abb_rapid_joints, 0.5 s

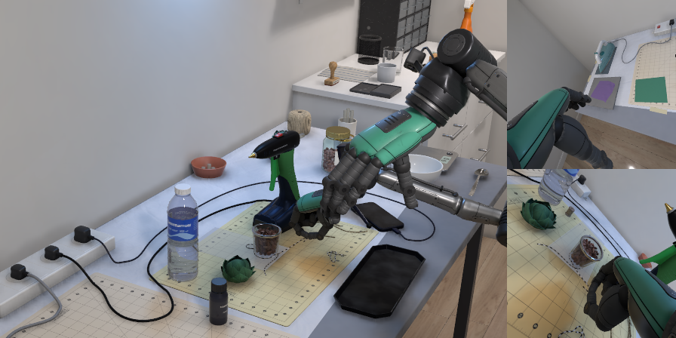R joints -15 38 49 100 34 -64 9, 349 -672 41, 0 -13 -99, 78 -62 8, 0, tips 18 41 106, 19 51 108, 7 45 63, -10 43 56, -22 42 51. L joints 128 11 -79 88 -100 98 -105, 492 -71 412, 0 0 -100, -100 0 0, 96, tips 15 12 123, 21 -106 124, 4 -106 125, -13 -107 122, -28 -104 102. Torso joints 194. Camera 896 776 831, -26 -89 -38, -96 26 3
T_ROB_R: MoveAbsJ [-15.1,37.9,48.9,100.5,34.1,-64.4,8.6], vmax, fine, tool0;
T_ROB_R: g_MoveTo 0.0;
T_ROB_R: Set_thumb [17.5,40.5,106.5];
T_ROB_R: Set_index [19.2,51.0,107.6];
T_ROB_R: Set_middle [6.9,44.7,62.9];
T_ROB_R: Set_ring [-9.9,43.1,55.7];
T_ROB_R: Set_little [-21.9,42.1,50.7];
T_ROB_L: MoveAbsJ [127.9,11.3,-79.4,87.6,-100.2,98.1,-105.4], vmax, fine, tool0;
T_ROB_L: g_MoveTo 96.0;
T_ROB_L: Set_thumb [15.0,12.0,123.1];
T_ROB_L: Set_index [21.1,-105.7,124.2];
T_ROB_L: Set_middle [4.0,-106.2,125.3];
T_ROB_L: Set_ring [-12.6,-106.9,121.5];
T_ROB_L: Set_little [-28.2,-104.4,102.2];
Set_torso [194.0];

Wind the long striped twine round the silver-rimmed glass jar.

T_ROB_R: MoveAbsJ [-13.8,41.2,48.4,95.8,34.7,-62.6,5.8], vmax, fine, tool0;
T_ROB_R: Set_thumb [18.3,46.7,103.1];
T_ROB_R: Set_index [20.1,45.5,104.2];
T_ROB_R: Set_middle [6.9,44.2,63.2];
T_ROB_R: Set_ring [-10.3,42.7,55.7];
T_ROB_R: Set_little [-21.3,41.4,51.1];
T_ROB_L: MoveAbsJ [127.8,11.3,-79.4,87.5,-100.2,98.1,-105.4], vmax, fine, tool0;
